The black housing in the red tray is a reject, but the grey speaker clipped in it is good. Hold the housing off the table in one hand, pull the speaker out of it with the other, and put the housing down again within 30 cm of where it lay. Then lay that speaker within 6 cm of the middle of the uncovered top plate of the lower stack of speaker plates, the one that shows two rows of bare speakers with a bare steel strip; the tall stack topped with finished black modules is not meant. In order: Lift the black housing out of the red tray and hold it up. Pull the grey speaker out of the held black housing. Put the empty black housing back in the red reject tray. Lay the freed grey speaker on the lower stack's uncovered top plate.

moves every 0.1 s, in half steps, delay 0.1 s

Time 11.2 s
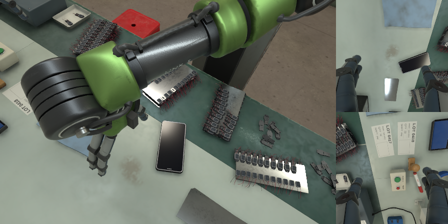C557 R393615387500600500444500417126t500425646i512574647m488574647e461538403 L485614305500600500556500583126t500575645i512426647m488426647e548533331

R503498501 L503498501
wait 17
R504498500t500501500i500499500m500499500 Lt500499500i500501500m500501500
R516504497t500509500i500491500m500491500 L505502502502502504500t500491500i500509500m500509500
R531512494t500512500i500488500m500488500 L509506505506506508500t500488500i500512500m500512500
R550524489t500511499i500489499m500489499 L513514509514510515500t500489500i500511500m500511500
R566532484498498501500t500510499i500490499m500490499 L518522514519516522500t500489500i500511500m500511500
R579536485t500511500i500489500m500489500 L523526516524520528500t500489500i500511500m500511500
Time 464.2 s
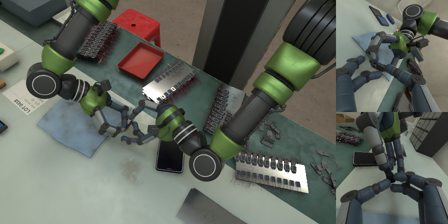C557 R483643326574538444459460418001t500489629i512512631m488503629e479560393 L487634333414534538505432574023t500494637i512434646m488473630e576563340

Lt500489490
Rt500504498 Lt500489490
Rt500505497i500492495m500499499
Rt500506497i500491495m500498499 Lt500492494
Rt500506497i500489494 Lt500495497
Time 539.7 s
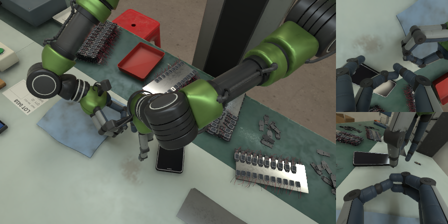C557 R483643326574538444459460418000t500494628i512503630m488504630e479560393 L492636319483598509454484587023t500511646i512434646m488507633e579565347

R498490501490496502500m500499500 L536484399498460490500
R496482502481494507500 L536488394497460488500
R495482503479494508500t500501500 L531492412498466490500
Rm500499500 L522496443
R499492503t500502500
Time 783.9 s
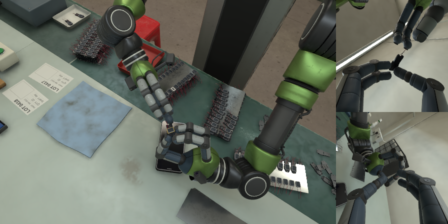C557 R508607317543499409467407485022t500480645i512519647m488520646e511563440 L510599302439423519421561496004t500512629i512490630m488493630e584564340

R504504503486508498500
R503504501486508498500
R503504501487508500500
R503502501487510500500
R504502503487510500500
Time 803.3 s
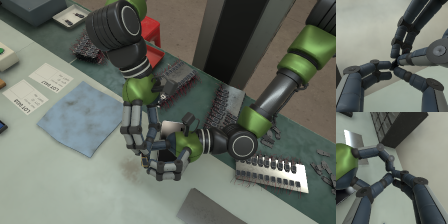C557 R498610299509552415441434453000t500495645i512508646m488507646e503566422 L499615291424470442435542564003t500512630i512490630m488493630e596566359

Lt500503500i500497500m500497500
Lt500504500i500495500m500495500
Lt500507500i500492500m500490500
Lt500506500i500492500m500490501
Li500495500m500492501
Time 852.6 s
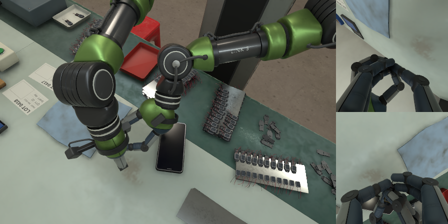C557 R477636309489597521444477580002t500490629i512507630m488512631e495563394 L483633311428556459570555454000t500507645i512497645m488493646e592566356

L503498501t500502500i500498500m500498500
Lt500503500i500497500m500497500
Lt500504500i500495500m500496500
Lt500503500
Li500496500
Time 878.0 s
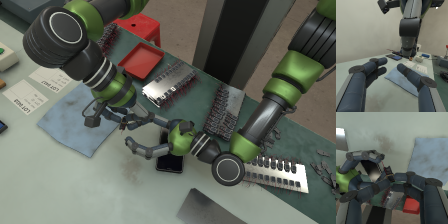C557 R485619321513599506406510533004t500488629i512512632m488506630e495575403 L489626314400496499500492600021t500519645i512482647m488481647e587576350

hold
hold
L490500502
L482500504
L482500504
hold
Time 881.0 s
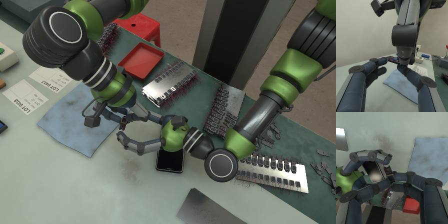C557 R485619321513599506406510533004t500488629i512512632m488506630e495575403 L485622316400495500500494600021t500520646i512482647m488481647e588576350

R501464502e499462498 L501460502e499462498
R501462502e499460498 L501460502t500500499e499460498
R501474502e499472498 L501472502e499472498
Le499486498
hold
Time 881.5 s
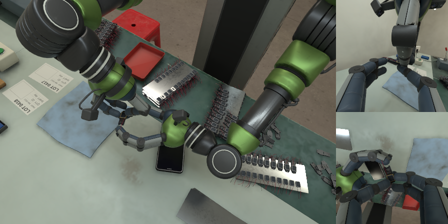C557 R485613322513599506406510533004t500488629i512512632m488506630e495569403 L485616316400495500500494600021t500520645i512482647m488481647e588570350

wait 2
R501498502503500501500 L503496501501500502500
R501498502506500504500 L503498501504500503500
R501498502507500506500 L501498502507500506500t500500501
R503498501508500507500 L501500502510500506500
R503498501511500508500 L501500502511500508500
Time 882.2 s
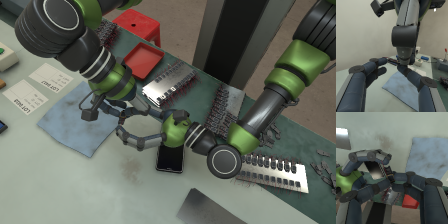C557 R485613322511599509406508534004t500488629i512512632m488506630e495568402 L485616316400493500500492600021t500520646i512482647m488481647e587570350

R503498501511500510500 L501500502511500510500
R503500501513500509500 L499500503511500510500
R501500502511500508500 L500500504511500510500
R502498499511500508500 L499500503511500508500t500500499
hold
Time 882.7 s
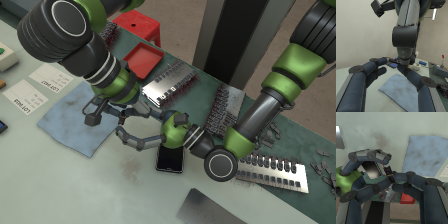C557 R485613322505599516406499534004t500488629i512512632m488506630e495568399 L485616316401487499501485599021t500520646i512482647m488481647e584569346

R501500502506500504500 L499498503506500504500
R501500502504500503500
hold
hold
hold
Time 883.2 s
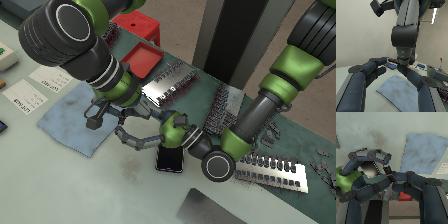C557 R485613321503598520406496534004t500488629i512512632m488506630e495567398 L485616316401485499502482598021t500519645i512482647m488481647e583569345

R501500502t500502499i500496498
Rt500501500i500499500 Lt500500501
Rt500499500i500501500m500501500
Rt500498500i500502500m500503500
Rt500496500i500504500m500504500
Rt500495500i500505500m500505500
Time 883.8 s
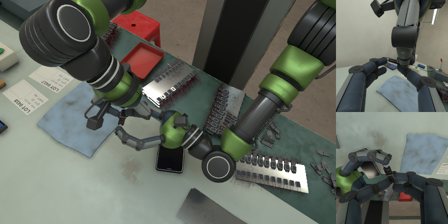C557 R485613322503598520406496534008t500486629i512514631m488509630e495567398 L485616316401485499502482598021t500519646i512482647m488481647e583569345

Rt500494500i500507499m500509500
Rt500496500i500503499
Rm500506501
Ri500499500
hold
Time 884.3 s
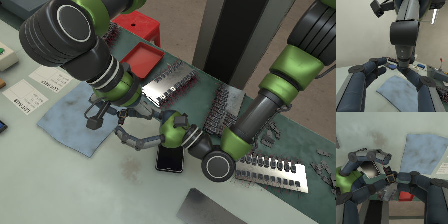C557 R485613322503598520406496534020t500481629i512518631m488518631e495568398 L485616316401485499502481598021t500520646i512482647m488481647e583569345

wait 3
R500498500497498499500
R501500497494494501500
R501500493488486499500
R499500489486482498500
R498500487484478499500
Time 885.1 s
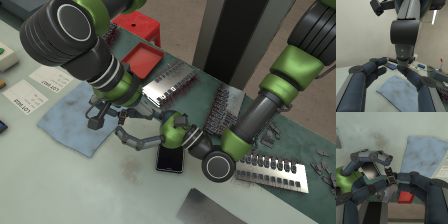C557 R485613320502599515404498528020t500481629i512518631m488518631e495568398 L485616316401485499502481598021t500520646i512482647m488481647e583569345

R498500486482478500500
R498500487484480499500
R500500491487484500500
R500500496
R501500497496494500500
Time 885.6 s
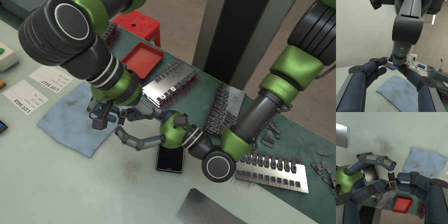C557 R485613318501600506401500516020t500481629i512518631m488518631e495568399 L485616316401485499502481598021t500520646i512482647m488481647e583569345

R500500500
hold
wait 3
R499498503
hold
hold
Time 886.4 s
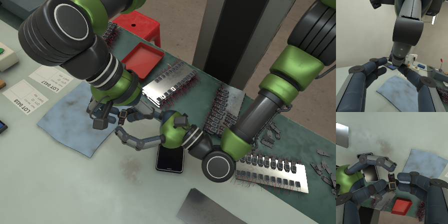C557 R484613317501600505401501515020t500481629i512518631m488518631e495568398 L485616316401485499502481598021t500520646i512482647m488481647e583569345

hold
Rt500504500i500496500m500496500
Rt500505500i500495500m500495500
Ri500495500m500495500
Rt500505500i500495500m500495500
Rt500502500i500495500m500498500
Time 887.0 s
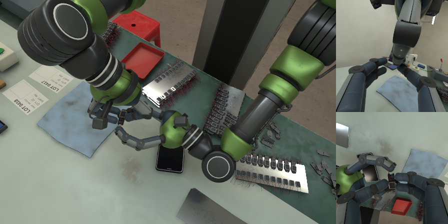C557 R484613317501600505401501515010t500486629i512513631m488513631e495568398 L485616316401485499502481598021t500519646i512482647m488481647e583569345

Rt500499500i500495500m500500499
Rt500502499i500499499m500498499 Lt500500499
Rt500504497i500499498m500497498
Rm500497499
Rt500504498m500497499
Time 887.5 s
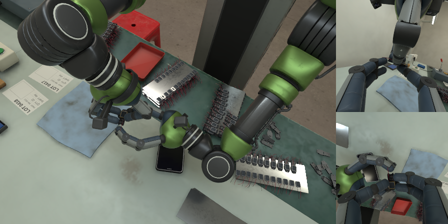C557 R484613317501600505401501515006t500488628i512511630m488512630e495568398 L485616316401485499502481598021t500519645i512481647m488481647e583569345

Lt500501501
Ri500499500
hold
hold
hold
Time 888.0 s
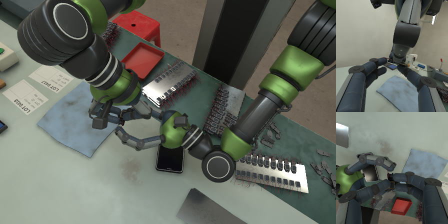C557 R484613317501600505401501515006t500488628i512510630m488512631e495568398 L485616316401485499502481598022t500520646i512481647m488481647e583569345

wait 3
Rt500501500m500498499
Rt500501500i500499500m500499500
Rt500498500i500502500m500502500
Rt500497500i500503500m500503500 Lt500500499
Rt500495500i500505500m500505500
Rt500494500i500507500m500505500
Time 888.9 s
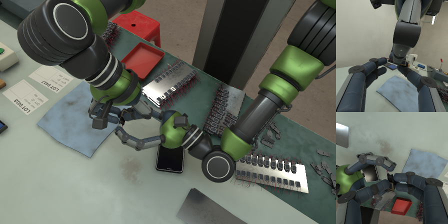C557 R484613317501600505401501515011t500485628i512513630m488515631e495568398 L485616316401485499502481598022t500520645i512481647m488481647e583569345

Rt500494501m500504500
Rt500497501i500504501
Lt500500501
hold
hold
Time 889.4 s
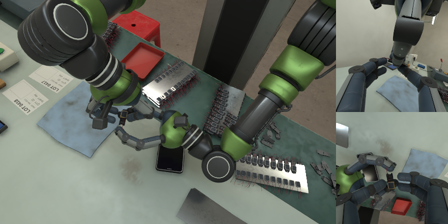C557 R484613317501600505401501515021t500480629i512519631m488519631e495568398 L485616316401485499502481598022t500520646i512481647m488481647e583569345

hold
R501500497
R501500493
R502502490
R499502489
hold
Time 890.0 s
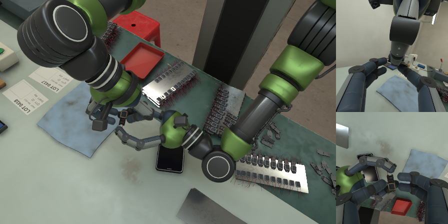C557 R484614316501600505401501515021t500480629i512519631m488519631e494567397 L485616316401485499502481598022t500520646i512481647m488481647e583569345

R496500497
R494500501
hold
R495498503
R496498502t500499501
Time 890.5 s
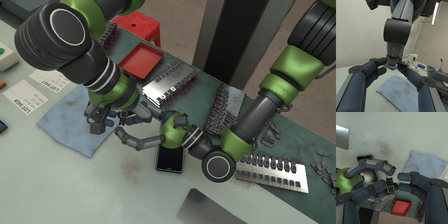C557 R483614316501600505401501515021t500480629i512519631m488519631e494567397 L485616316401485499502481598022t500520646i512481647m488481647e583569345

hold
hold
hold
hold
R503500501
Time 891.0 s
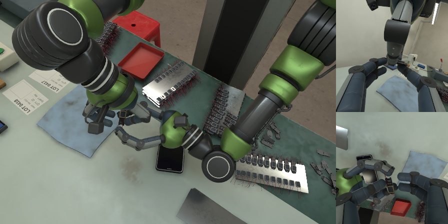C557 R483614316501600505401501515022t500480630i512519631m488519631e494567397 L485616316401485499502481598022t500520646i512481647m488481647e583569345

hold
R504504500
R502506499
R502506499
hold
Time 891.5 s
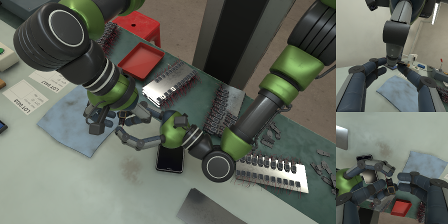C557 R483615315501600505401501515022t500480630i512519631m488519631e494567396 L485616316401485499502481598022t500520646i512481647m488481647e583569345

hold
R497500504
hold
R495500503
hold
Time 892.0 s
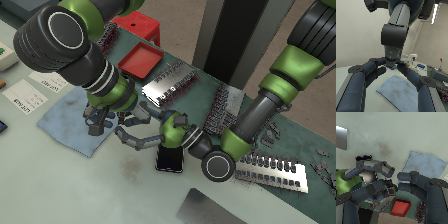C557 R483615315501600505401501515022t500480630i512519631m488519631e494567396 L485616316401485499502481598022t500520646i512481647m488481647e583569345

R496498502
hold
hold
hold
hold
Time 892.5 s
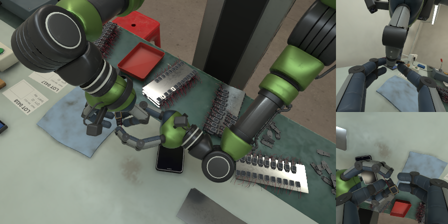C557 R482615315501600505401501515022t500480630i512519631m488519631e494567396 L485616316401485499502481598022t500520646i512481647m488481647e583569345

hold
R503500501
hold
R504498500
R507498501
R509496500
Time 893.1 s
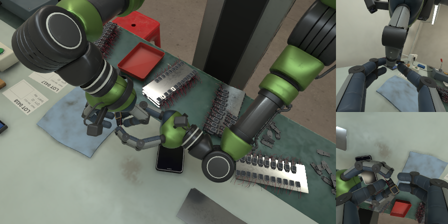C557 R482615315501600505401501515022t500480630i512519631m488519631e494567396 L485616316401485499502481598022t500520646i512481647m488481647e583569345

R509498500
R509496500
hold
R506498499
R506498499
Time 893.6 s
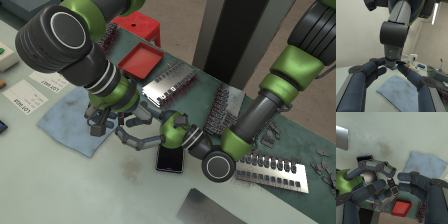C557 R484615315501600505401501515022t500480630i512519631m488519631e494567396 L485616316401485499502481598022t500520646i512481647m488481647e583569345

R506498499
hold
hold
hold
hold
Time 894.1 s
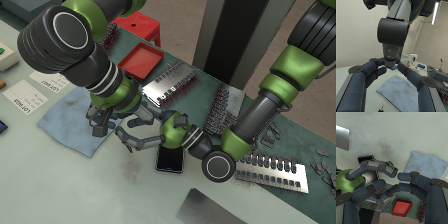C557 R485615315501600505401501515022t500480630i512519631m488519631e494567396 L485616316401485499502481598022t500520646i512481647m488481647e583569345

hold
hold
hold
R501490502 L503506501
R501484502 L503512501
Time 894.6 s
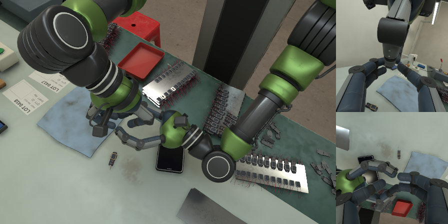C557 R485615315501600505401501515022t500480630i512519631m488519631e494567396 L485616316401485499502481598022t500520646i512481647m488481647e583569345

R501480502 L508514498497502499500
R503482501 L514512498496504497500
L527510492490508494500
L541512487489510490500
L556518482484512485500
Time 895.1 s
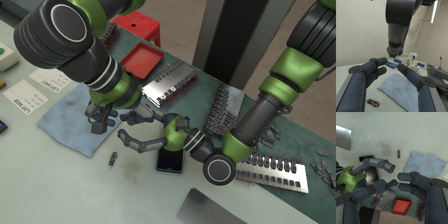C557 R485612315501600505401501515022t500480630i512519631m488519631e494567396 L488619315401487502504484599022t500520646i512481647m488481647e583569344

R501500502 L568524479482512480500
R497510499 L577530477482514475500
R495524494 L581534475483512473500
R489546490497500499500 L580534477484512472500
R483566484 L575534480487510473500
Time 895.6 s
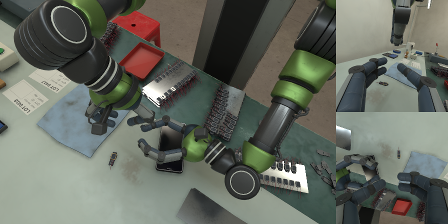C557 R484614314501600505401501515022t500480630i512519631m488519631e494567395 L501625311401502511511494599022t500520646i512481647m488481647e587569346

R479588483495500498500 L562528486492508477500
R476602483 L546520489494504483500
R474610488494500501500 L528512493
R473612495495500503500
R475606503495498504500
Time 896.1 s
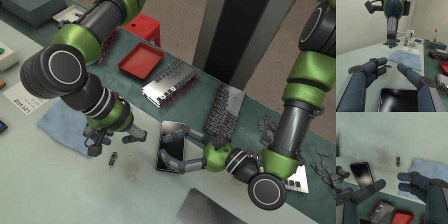C557 R480632310503600503401502515022t500480630i512519631m488519631e491566392 L512630308402515514514498599022t500520646i512481647m488481647e589569347

R477594508495498504500 L501500502499500498500
R485574511
R490554511
R494530507
hold
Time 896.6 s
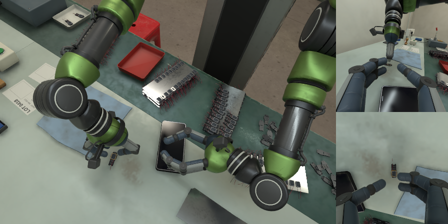C557 R476648311501600501401501514022t500480630i512519631m488519631e490565389 L512630308402516514514498599022t500520646i512481647m488481647e589569347

L501498502
hold
hold
R498512501
R495526498
R493534499
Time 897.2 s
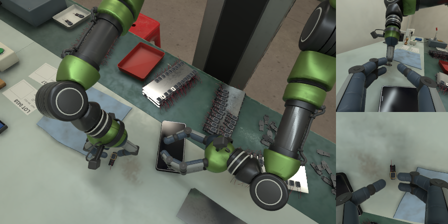C557 R476650312500600500401500514022t500480630i512519631m488519631e489564388 L512630308402516514514498599022t500520646i512481647m488481647e589570347

R493534499
R496528500498500501500
R498522501
hold
hold
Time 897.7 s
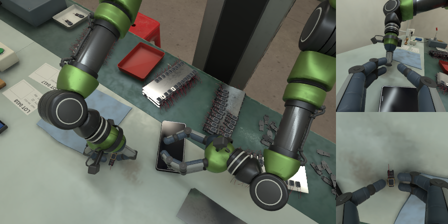C557 R475656311500600500401500514022t500480630i512519631m488519631e488563385 L512630308402516514514498599022t500520646i512481647m488481647e589570347

hold
hold
hold
Rt500505500i500495500m500495500
R502500504
Rt500505500i500495500m500495500
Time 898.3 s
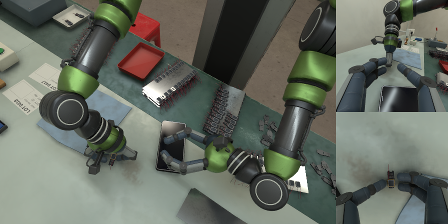C557 R475657311500600500401500514015t500483629i512515631m488516631e488563385 L512630308402516514514498599022t500520646i512481647m488481647e589569347

Rt500505500i500495500m500495500
Rt500504500i500495500m500495500
Rt500504501i500495500m500495500
Rt500501500i500499499m500499499
Rt500502498i500498498m500498498
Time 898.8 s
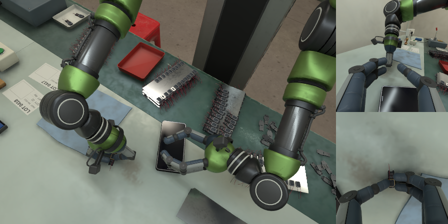C557 R475657311500600500401500514007t500487630i512511632m488512632e488563386 L512630308402516514514498599022t500520646i512481647m488481647e589569347

Rt500503497m500497497
Rt500502498
Rt500503499i500497498
Ri500497499
hold
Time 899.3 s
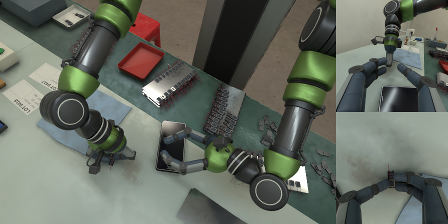C557 R475657311500600500401500514007t500488628i512511631m488512631e488563386 L512630308402516514514498599022t500520646i512481647m488481647e589570347

hold
hold
R501498502
R501494502
R501490502
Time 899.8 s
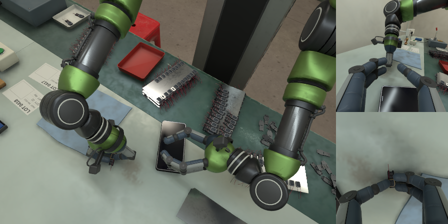C557 R475657311500600500401500514006t500488629i512510631m488512631e488563386 L512630308402516514514498599022t500520646i512481647m488481647e589570347

R501486502
R501482502
R501480502
R500476500
R500474500
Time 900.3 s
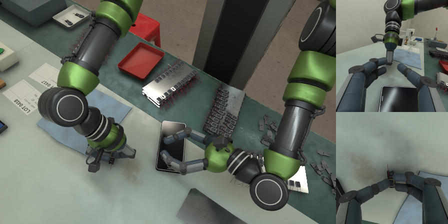C557 R475653311500600500401500514006t500488629i512510631m488512630e489564387 L512630308402516514514498599022t500520646i512481647m488481647e589570347

R500474500
R499476503
hold
hold
R501496502
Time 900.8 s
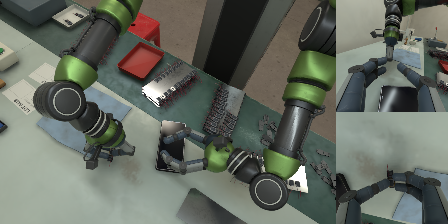C557 R475650311500600500401500514006t500488629i512510631m488512630e489564389 L512630308402516514514498599022t500520646i512481647m488481647e589570347

hold
hold
R501494502 L501494502
R501484502e498484496 L501486502e498486496
R501476502e498474496 L502476504e498474496
R501474502e497470495 L501474502e497470495
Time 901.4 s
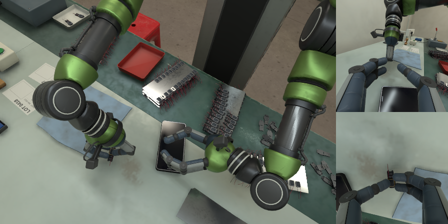C557 R475648311500600500401500514006t500488629i512510631m488512630e489563389 L512628308402516514514498599022t500520646i512481647m488481647e589568347

R501482502 L501482502
hold
hold
Rt500504498i500499499m500497500
hold
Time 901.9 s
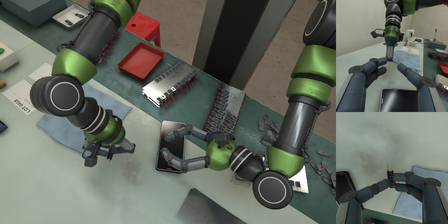C557 R475646311500600500401500514006t500488629i512510631m488512631e489561389 L512626308402516514514498599022t500520646i512481647m488481647e589566347

hold
R504494503500502500500
R505488506500504500500
R511476510498506501500
R517462516498510501500
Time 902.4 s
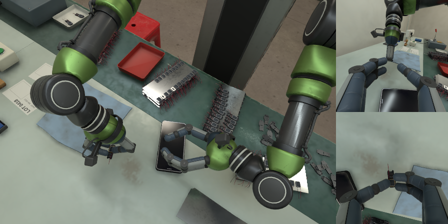C557 R476644312500600500401500516006t500488629i512511631m488513632e490561391 L512626308402516514514498599022t500520646i512481647m488481647e589566347

R523450525498512501500 L496496506501500502500
R528438531497516499500 L492494511503502505500
R534428539497516499500 L485492520504502509500
R537422545497518499500 L479490526508504512500
R539418550497516499500 L473486533511504515500
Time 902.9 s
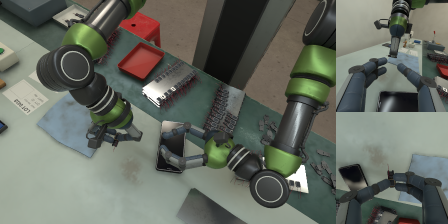C557 R481632318500600498403500525006t500488629i512511631m488513632e496565403 L510625310402512516515496599022t500520646i512481647m488481647e589566347

R538416553496516497500 L469484537512504516500
R536420552496514497500 L468484540513504518500
R532428549496514497500 L470484539513502518500
R528442540 L473484537514502515500
R521458530499508498500 L478486533513502514500
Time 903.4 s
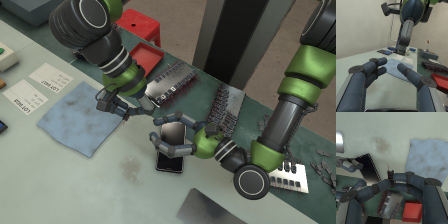C557 R487618327501600495406502535006t500488629i512511631m488513632e501566417 L504622317402499518518490598022t500520646i512481647m488481647e586565345

R513474518t500503498m500496497 L483490526510502511500
L485492520506500508500
L481494516505500506500
L475496516503500507500
L467496518503500507500
